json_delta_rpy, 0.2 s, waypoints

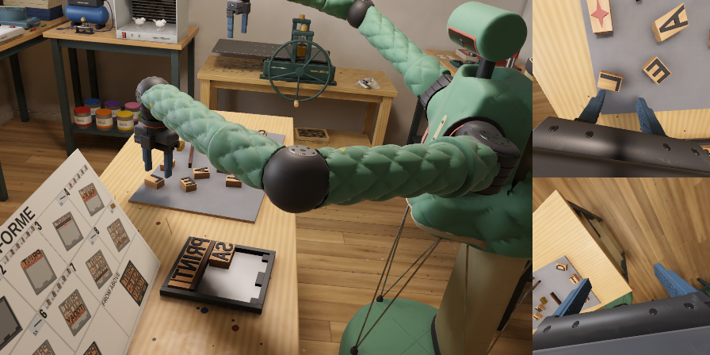R 858 -501 299, 0 0 -100, -22 -97 0, 110. L 881 270 73, -1 -1 -100, -96 29 0, 55. Base. Camera 457 1271 652, 11 -87 -48, -98 -17 8

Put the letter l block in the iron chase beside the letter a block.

{"right": {"position": {"x": -0.4, "y": 1.1, "z": 0.8}, "rotation": {"roll": 0.0, "pitch": -0.2, "yaw": 0.9}}, "left": {"position": {"x": 17.7, "y": -16.3, "z": -11.6}, "rotation": {"roll": 0.0, "pitch": -0.6, "yaw": -1.0}}, "base": {"forward": 0.0, "left": 0.1, "turn_left": 0.0}}
